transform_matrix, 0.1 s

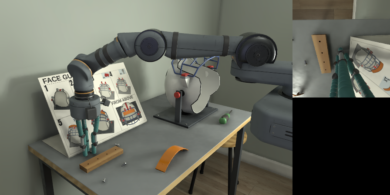R 645 307 18, 0 1 -100, 75 66 0, 21. Camera -15 760 472, 62 -72 -31, -76 -65 0
matrix: -0.660 0.751 -0.004 0.645 0.751 0.660 0.007 0.307 0.008 0.002 -1.000 0.018; gripper: 0.021

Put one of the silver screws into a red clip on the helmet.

matrix: -0.664 0.748 0.003 0.645 0.748 0.664 0.001 0.307 -0.001 0.003 -1.000 0.012
